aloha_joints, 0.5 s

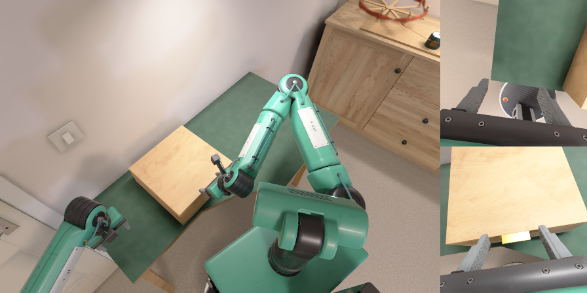R joints 105 22 -97 141 61 -89 108, 414 -18 171, 60 15 -79, 25 -97 0, 80. L joints 99 75 -81 129 -78 102 -110, 414 344 203, 0 0 -100, 24 -97 0, 80. Torso joints 531. Base. Camera 29 182 1019, 48 -31 -82, -57 -82 -2
[1.729, 1.305, -1.422, 2.259, -1.354, 1.775, -1.916, 0.73, 1.839, 0.383, -1.697, 2.465, 1.061, -1.550, 1.879, 0.73, 0.531, 0.000, 0.000, 0.000]

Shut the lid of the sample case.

[1.731, 1.304, -1.421, 2.258, -1.352, 1.777, -1.916, 0.73, 1.907, 0.425, -1.578, 2.356, 1.356, -1.511, 1.712, 0.73, 0.531, 0.000, 0.000, 0.000]
